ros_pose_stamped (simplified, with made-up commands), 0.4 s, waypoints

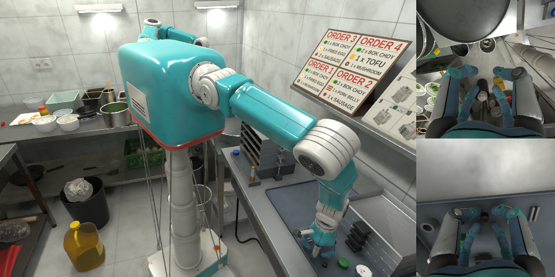R 194 -588 18, 0 0 -100, 95 32 0, 30, tips 0 -21 123, 22 0 124, 0 23 124, -22 0 124. L 358 324 322, 0 0 -100, 24 -97 0, 40, tips 0 26 123, 26 0 123, 0 -27 123, -27 0 123. Base. Camera -358 -780 746, 48 71 -52, 82 -57 -2
right_pose: {position: {x: 0.1936, y: -0.5875, z: 0.0182}, orientation: {x: 0.582, y: 0.813, z: -0.001, w: 0.001}}
right_gripper: {position: 0.0301}
right_thumb: {thumb_x: 0.0000, thumb_y: -0.0209, thumb_z: 0.1231}
right_index: {index_x: 0.0222, index_y: 0.0000, index_z: 0.1239}
right_middle: {middle_x: 0.0000, middle_y: 0.0226, middle_z: 0.1236}
right_ring: {ring_x: -0.0224, ring_y: 0.0000, ring_z: 0.1236}
left_pose: {position: {x: 0.3582, y: 0.3243, z: 0.3217}, orientation: {x: -0.993, y: -0.121, z: 0.001, w: 0.001}}
left_gripper: {position: 0.0396}
left_thumb: {thumb_x: 0.0000, thumb_y: 0.0263, thumb_z: 0.1229}
left_index: {index_x: 0.0264, index_y: 0.0000, index_z: 0.1228}
left_middle: {middle_x: 0.0000, middle_y: -0.0267, middle_z: 0.1233}
left_ring: {ring_x: -0.0267, ring_y: 0.0000, ring_z: 0.1234}
base: {forward: 0.0000, left: 0.0000, turn_left: 0.000}

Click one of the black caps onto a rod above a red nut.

right_gripper: {position: 0.0119}
right_thumb: {thumb_x: 0.0000, thumb_y: -0.0111, thumb_z: 0.1234}
right_index: {index_x: 0.0112, index_y: 0.0000, index_z: 0.1235}
right_middle: {middle_x: 0.0000, middle_y: 0.0132, middle_z: 0.1232}
right_ring: {ring_x: -0.0129, ring_y: 0.0000, ring_z: 0.1233}
left_pose: {position: {x: 0.3582, y: 0.3241, z: 0.3217}, orientation: {x: -0.993, y: -0.121, z: 0.001, w: 0.001}}
left_gripper: {position: 0.0395}
left_thumb: {thumb_x: 0.0000, thumb_y: 0.0267, thumb_z: 0.1224}
left_index: {index_x: 0.0275, index_y: 0.0000, index_z: 0.1227}
left_middle: {middle_x: 0.0000, middle_y: -0.0266, middle_z: 0.1233}
left_ring: {ring_x: -0.0266, ring_y: 0.0000, ring_z: 0.1234}
base: {forward: 0.0001, left: 0.0000, turn_left: 0.000}
